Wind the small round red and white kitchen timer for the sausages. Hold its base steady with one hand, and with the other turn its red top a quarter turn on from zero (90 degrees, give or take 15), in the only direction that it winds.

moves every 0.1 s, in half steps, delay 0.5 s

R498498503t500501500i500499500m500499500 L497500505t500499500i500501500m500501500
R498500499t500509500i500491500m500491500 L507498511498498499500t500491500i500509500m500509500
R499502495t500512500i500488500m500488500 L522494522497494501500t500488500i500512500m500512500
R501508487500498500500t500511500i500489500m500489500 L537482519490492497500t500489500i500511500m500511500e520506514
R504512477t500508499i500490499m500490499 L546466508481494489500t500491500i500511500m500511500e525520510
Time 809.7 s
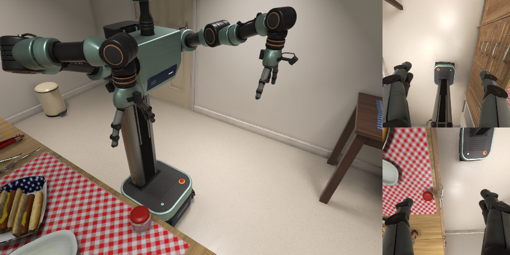C537 R458603387500600500554500584126t500425646i512574647m488574647e382556409 L570595444500600500446500416126t500575645i512426647m488426647e529563507

R504516470500496500500t500507500i500489500m500489500 L551462500474494485500t500493500i500511500m500511500
R503520467498492499500t500506500i500496500m500496500 L553470496470494485500t500494500i500511500m500511500
R502520469498490499500t500506500i500495500m500495500 L533482496475496495500t500494500i500511500m500511500
R502520469500490500500t500500501 L504494498483500509500t500494500i500504500m500504500
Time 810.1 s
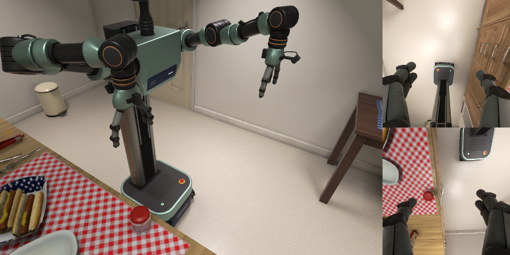C537 R458604385500600500553500585109t500436646i512562647m488562647e382557409 L575594446501600497449498414110t500564646i512437647m488437647e532564509

R502522469499492502500t500509501i500488500m500488500 L487498499486504520500t500493500i500504500m500504500
R504522470497492501500t500502500i500499500m500499500 L483502502484506528500t500492500i500503500m500503500
R503522474498490499500t500501499i500499500m500499500 L485500503481506528500t500496500i500507500m500507500
R502526473498490499500t500499499i500504500m500504500 L486500504480506530500t500500499i500502500m500502500
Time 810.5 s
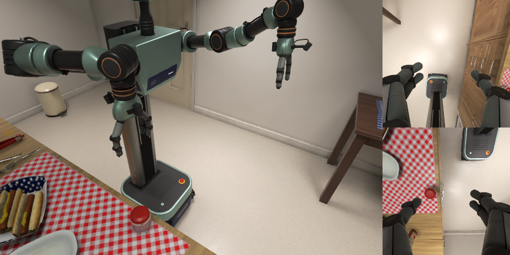C537 R459609377501600500549499587094t500444646i512554647m488554647e385558407 L586587444509597478452485414089t500556646i512450647m488450647e537571510

R502526473500490500500 L486502504480508527500t500500499
R502528473500490500500 L486500504480506527500t500488499i500508499m500508499
R502528476498492499500 L486502504480506527500t500498500i500499500m500499500
R502528476498492499500 L485502503479506529500i500498500m500498500
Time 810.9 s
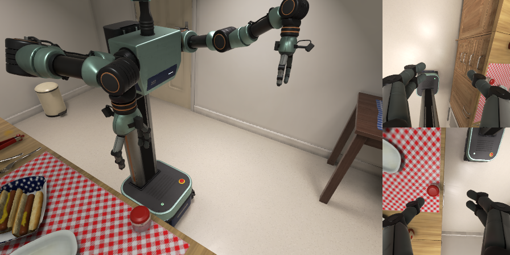C537 R460614370500600500543500590084t500447646i512549647m488549647e388557405 L583587442491594466454466418077t500548646i512454647m488454647e541571513

R501528478500490500500 L485502503479506529500
R502530480500490500500 L486502504478508526500t500502500
R502532480498492499500 L486502504478508526500
R502532480498492499500 L486502501478506526500
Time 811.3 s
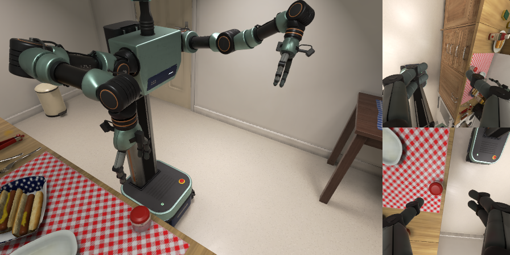C537 R460621363500600500536500593087t500447646i512551647m488551647e391557404 L580588442470584454459445427066t500542645i512459646m488459646e546575517

R501532482498490499500 L484502500478506526500
R500534484500490500500 L485504503479508529500
R501532487499494502500 L485502503480508527500
R501534487497496501500 L486502501477506528500
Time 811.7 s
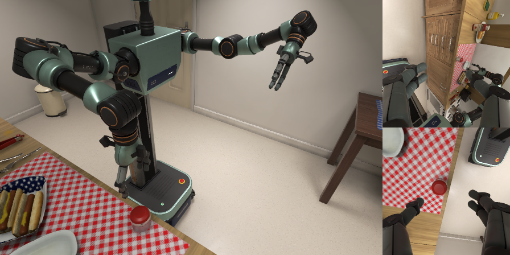C537 R461630357500600500529500596087t500447646i512551647m488551647e396556402 L576588441449564443471425441075t500547645i512455647m488455647e549582520

R499530490 L486504501477506528500
R500524493 L483502502480508527500
R500516496 L481502501480508527500
R498508499 L483504502480508527500
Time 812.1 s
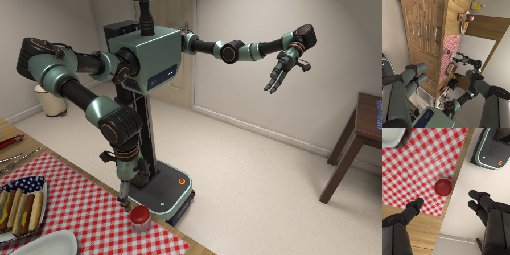C537 R462637353500600500523500597087t500447646i512551647m488551647e401556400 L573588440436546438483413453075t500547645i512455647m488455647e551589522

R498504503 L483502502481506526500
R498500503 L483502502484506523500
L483502502487504518500
R498496503 L483500502491502511500
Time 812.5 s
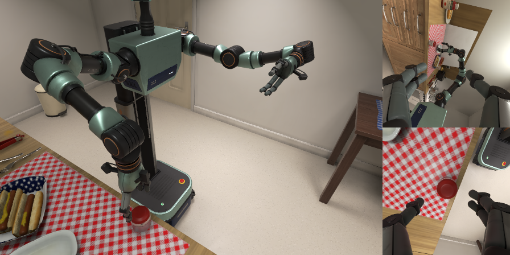C537 R462643351500600500522500598087t500447646i512551647m488551647e404557399 L570589439425520437501405468075t500547645i512455647m488455647e551595523

L486500501495502504500
hold
hold
hold
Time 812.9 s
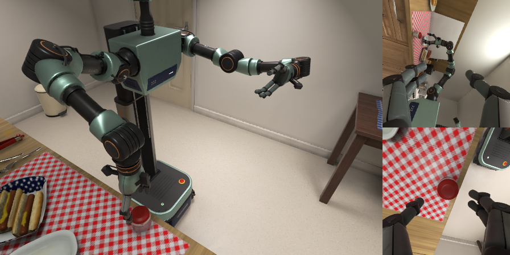C537 R462644350500600499522501598087t500447646i512551647m488551647e404557399 L567589439421499439517404479075t500547645i512455647m488455647e550601522

hold
hold
R497494505
R496494507
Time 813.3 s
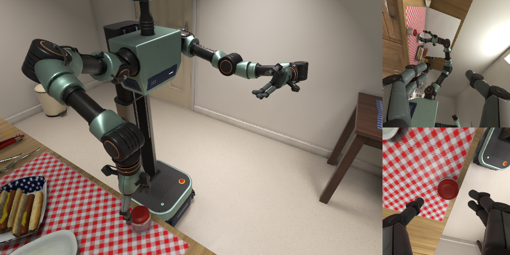C537 R462644350500600499522501598087t500447646i512551647m488551647e404557399 L566589438420497440518404481075t500547645i512455647m488455647e550603522

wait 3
R500508507t500507500i500496500m500496500
R499522509
R498540508i500496500m500496500
R498552508t500502500i500496500m500496500
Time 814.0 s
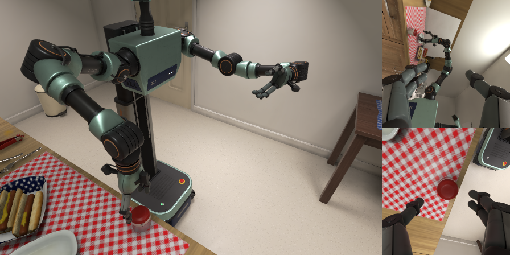C537 R462643351500600499522501598087t500447646i512551647m488551647e403557399 L566589438420497440518404481075t500547645i512455647m488455647e550603522

R499552506i500496500m500496500
R498542503i500495500m500495500
R498528503t500502500i500495500m500495500
R498514503501500498500t500503500i500495500m500495500
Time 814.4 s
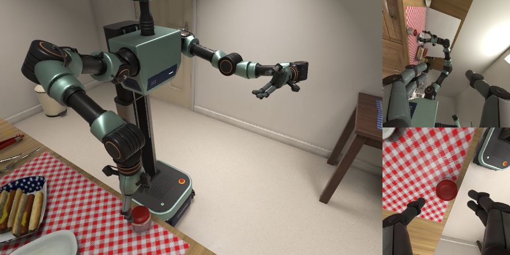C537 R462647352500600500522501598078t500453646i512548647m488548647e404559398 L566589438420497440518404481075t500547645i512455647m488455647e550603522

Rt500503500i500495500m500495500
R497498505t500504500i500495500m500495500
Rt500505500i500495500m500495500
R500498504i500495500m500495500
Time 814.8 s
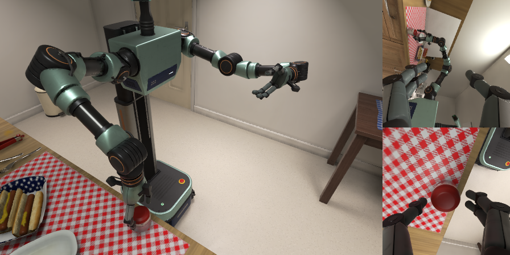C537 R462658352500600500522500598073t500454646i512544647m488544647e408561396 L566589438420497440518404481075t500547645i512455647m488455647e550603522

Rt500505500i500495500m500495500
R498496503t500505500i500495500m500495500
Rt500500499i500495500m500499500
Rt500505499i500496499m500496499
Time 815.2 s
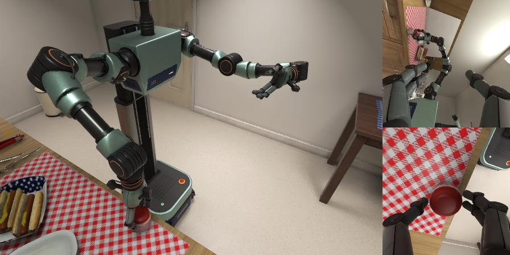C537 R462660352500600500522500598064t500457646i512538647m488538647e408561396 L566589438420497440518404481075t500547645i512455647m488455647e550603522

Rt500515497i500489497m500489497
Rt500525495i500484496m500482496
Rt500526494i500482496m500482496
R498494503t500526494i500481496m500481496
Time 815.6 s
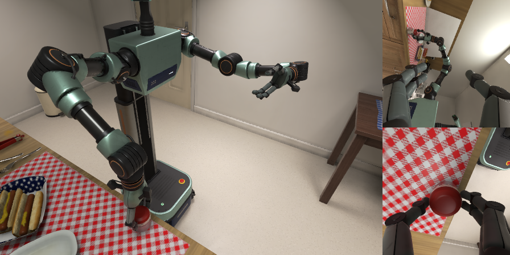C537 R462660352500600500522500598057t500461646i512534647m488535647e408561396 L566589438420497440518404481075t500547645i512455647m488455647e550603522

R498484503
R500470504
R500448507
R500424507
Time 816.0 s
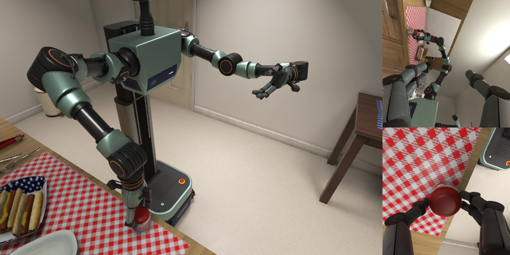C537 R462660352500600500522500598054t500462645i512533646m488533646e408561396 L566589438420497440518404481075t500547645i512455647m488455647e550603522

R504410509506502497500
R508404514514504492500
R510406515521508487500
R513414517526510483500
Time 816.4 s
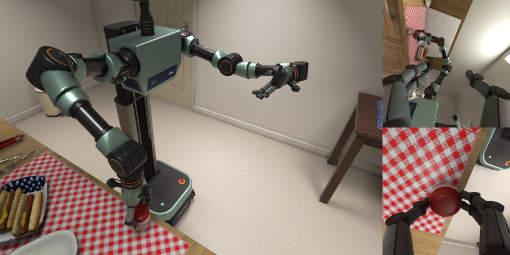C537 R462656352500600500522500598053t500462645i512533647m488533646e405560397 L566589438420497440518404481075t500547645i512455647m488455647e550603522

R517418519527510481500
R518426522527510481500
R522428526530512480500
R527432529530512480500
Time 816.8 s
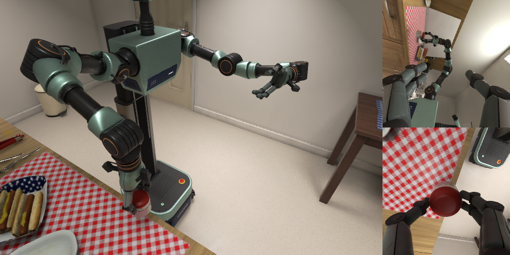C537 R464637354505600507524492597053t500462645i512533647m488533646e402555400 L566589438420497440518404481075t500547645i512455647m488455647e550603522

R529436533527510481500
R532440537527510481500
R535442539529510482500 L490498501
R538446543530512480500 L481496493
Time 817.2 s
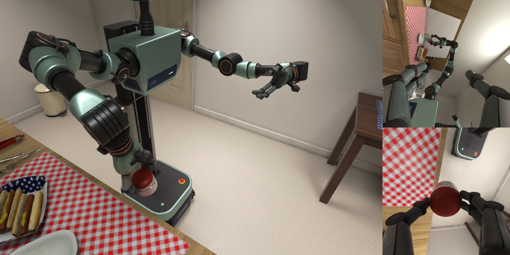C537 R469619358521594527529468590053t500462645i512533647m488533646e403552402 L566589438420497440518404481075t500547645i512455647m488455647e550603522

R543452546528512479500 L467496481
R544458548527510481500 L456496472
R545462549529510482500 L449496468
R548466553530512480500 L449496468
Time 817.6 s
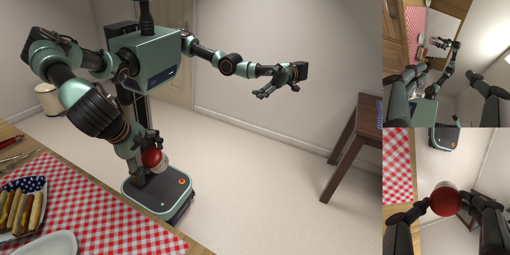C537 R476606365537582543529446579053t500462645i512533647m488533646e405549403 L566589438420497440518404481075t500547645i512455647m488455647e549603522

R549472551528512479500 L452496468
R550476554528512479500 L450496467
R551480555528510479500 L454496469
R553484556530510480500 L458496473
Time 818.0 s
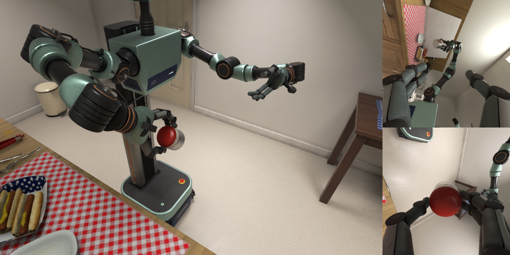C537 R488595376553563557525424560053t500462645i512533647m488533646e404549403 L557589431420497440518404481075t500547645i512455647m488455647e544609518

R555488557530512480500 L464496479
R555492557527512481500 L472496484
R558494559527510481500 L477496487
R562496564527510481500 L478496490
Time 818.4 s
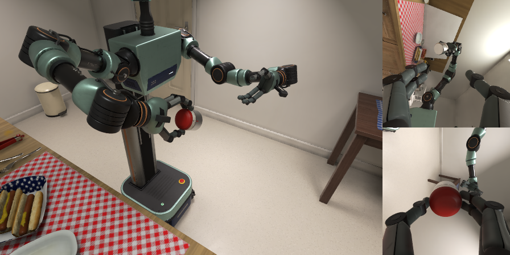C537 R499590385565544562518412543053t500462645i512533647m488533646e402550403 L547588424420497440518404481075t500547645i512455647m488455647e538612513

R561500558520510486500 L483498493
R553502552512506491500 L487498495
R538500538 L488498497
R523500525 L489496498
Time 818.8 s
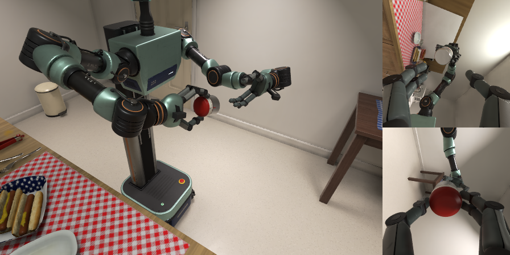C537 R512587397575519563507403521053t500462645i512533647m488533646e406549402 L540588419420497440518404481075t500547645i512455647m488455647e534613510

R507498511 L491496499
hold
R498496503
hold
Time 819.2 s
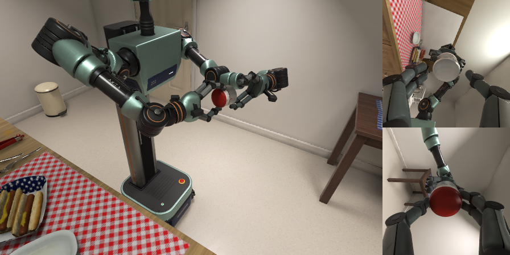C537 R525587408579504561499400508053t500462645i512533647m488533646e418543404 L537588416420497440518404481075t500547645i512455647m488455647e532613509

hold
hold
hold
hold
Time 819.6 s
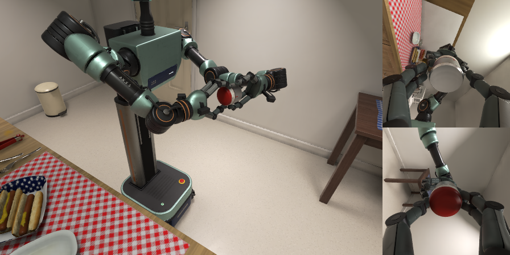C537 R527587409579504561499400508053t500462645i512533647m488533646e420542405 L536588415420497440518404481075t500547645i512455647m488455647e532613508

L495496504
L495496509
hold
hold
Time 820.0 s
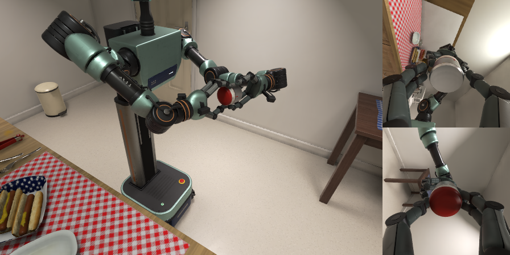C537 R527587410579504561499400508053t500462645i512533647m488533646e420542405 L536588416420497440518404481075t500547645i512455647m488455647e532613508

L498496503
hold
Lt500495500i500505500m500505500
hold
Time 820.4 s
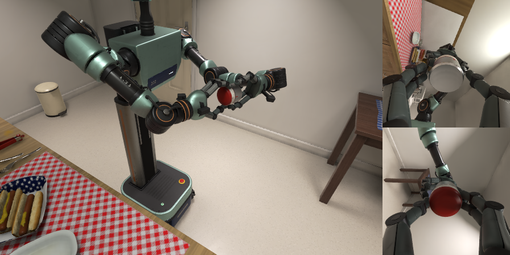C537 R527587409579504561499400508053t500462645i512533647m488533646e420542405 L536588416420497440518404481075t500547645i512455647m488455647e532614508

Lt500495500
Lt500495500i500505500m500505500
Lt500495500i500505500m500505500
Lt500495500i500505500m500505500
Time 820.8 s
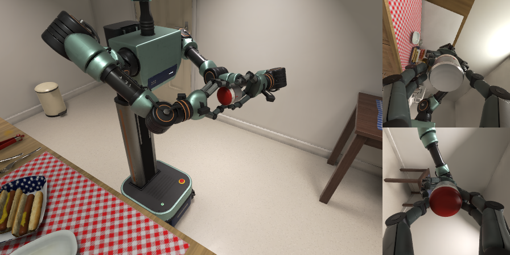C537 R527587410579504561499400508053t500462645i512533647m488533646e420542405 L536588416420497440518404481075t500547645i512455647m488455647e532614508

Lt500495500i500505500m500505500
Lt500501500i500505500m500505500
Lt500501500i500505500m500501500
Lt500494499i500504499m500504499
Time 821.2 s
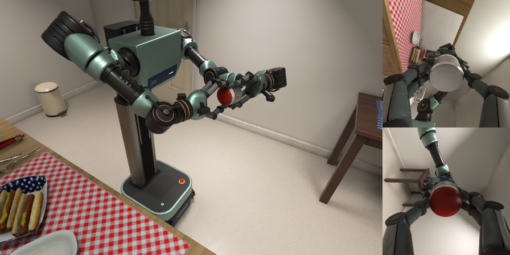C537 R527587410579504561499400508053t500462645i512533647m488533646e420542405 L536588416420497440518404481063t500540645i512460647m488460647e532614508

Lt500482497i500510498m500510498
Lt500474493i500516496m500517496
R498498503502502501500 Lt500474493i500518496m500518496
R498496503510502506500 Lt500474493i500519496m500520496
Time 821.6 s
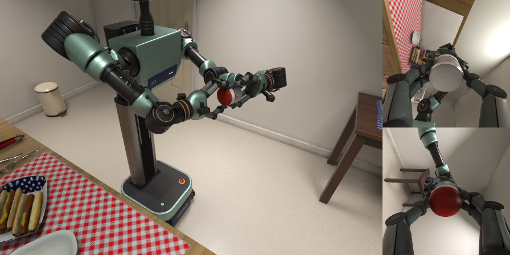C537 R527587410579504561499400508053t500462645i512533647m488533646e420542405 L535588416420497440518404481057t500539646i512465647m488464647e532614508

R498496503523500516500 Li500520496
R498496503539502529500
R498496503552502542500
R497496505559502546500
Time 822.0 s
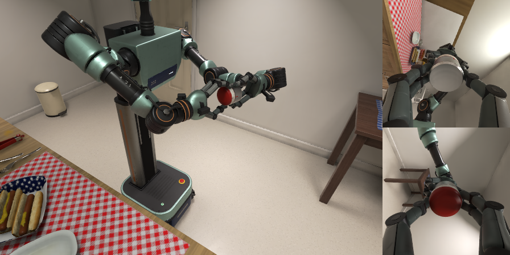C537 R527587410579504561499400508053t500462645i512533647m488533646e420542405 L535588416420497440518404481054t500536645i512466647m488465646e532614508

R498496503563502548500
R498496503563502550500
R498496503562502549500
R497496505563504548500
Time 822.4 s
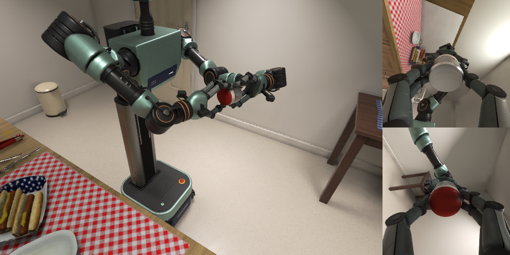C537 R527587410580503560515402485053t500462645i512533647m488533646e420542405 L535588416420497440518404481053t500536645i512466647m488465646e532614508

R497496505563504548500
R497496505556502544500
R498496503546500536500
R498496503532500525500
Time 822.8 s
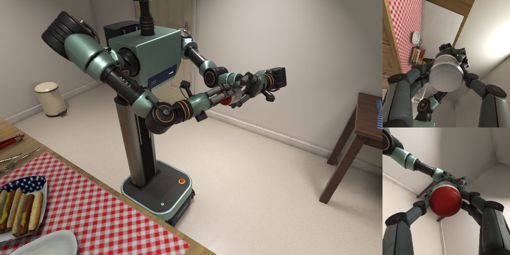C537 R527587410579504561546431444053t500462645i512533647m488533646e420542405 L535587416420497440518404481053t500536645i512466647m488465646e532614508

R497496505517500514500
R497496505508500507500
hold
hold
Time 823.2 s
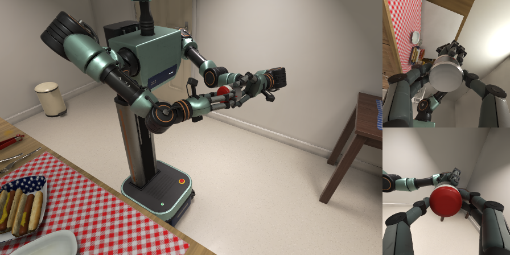C537 R527587410580503560560481422053t500462645i512533647m488533646e420542405 L535587416420497440518404481053t500536645i512466647m488465646e532614508

L501500505t500482496i500514497m500514497
Lt500495499i500504499m500504499
L505498507t500501500i500499500m500499500
R495496504 L507498511t500502500i500498500m500498500
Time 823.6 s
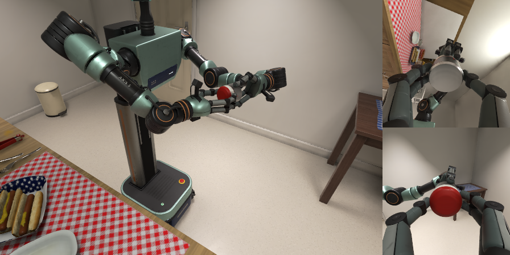C537 R527587409580504560560496420053t500463645i512533647m488533647e420542405 L535587416420496440519404481053t500536645i512466647m488465646e531614508

R489496498 L512498516t500503500i500497500m500497500
R481496489 L515498518t500504500i500495500m500496500
R467496477496498502500 L526498527t500513500i500487500m500487500
R453496466493496505500 L541500537t500519500i500480500m500480500
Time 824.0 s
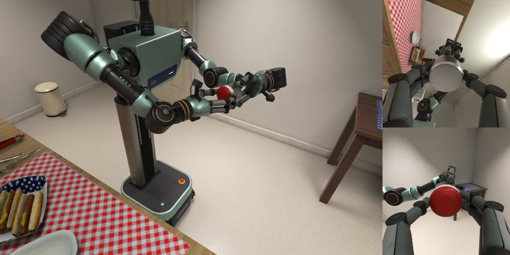C537 R527587410580504560560496420053t500463645i512533647m488533647e420542405 L536588416420496440519404481055t500537645i512465647m488465646e532614509

R441496454483494509500 L551500548t500519500i500479500m500480500
R435498449476492514500 L556500551
R433500448471490518500 L556498551
R436502447469488521500 L551498548
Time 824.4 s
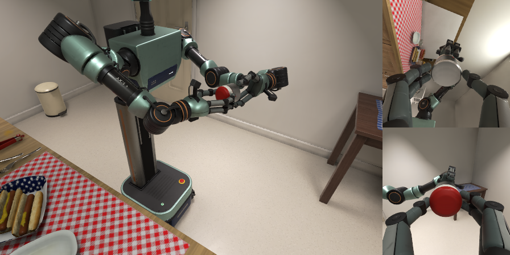C537 R525587408579504561561496421053t500463645i512533647m488533647e415545403 L539588419420497440519404481063t500541645i512462647m488461647e534614511

R439506449469488521500 L541500537
R441510450470488520500 L531500530
R439514449469488521500 L520500521
R442518453469488521500 L508498514
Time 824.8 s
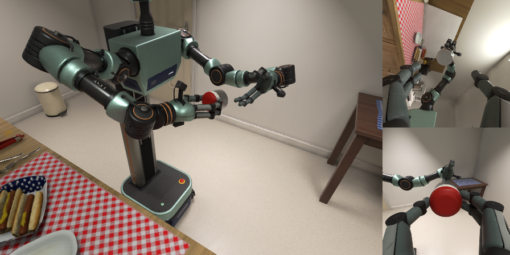C537 R509587395574522563566490426053t500463645i512533647m488533647e403552402 L553588429421497439518404481104t500561645i512440647m488440647e542611516

R444522454470486520500
R445526455469486521500 L499496506
R449532457469488521500
R451538460470488520500
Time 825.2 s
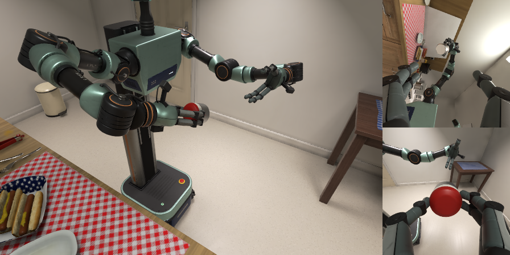C537 R496591383563548561574486434053t500463645i512533647m488533647e402551403 L561589435420497440518404481105t500562645i512439647m488439647e547608520

R452544463470486520500
R456548465469488521500
R461552468467488520500
R466556471468488519500
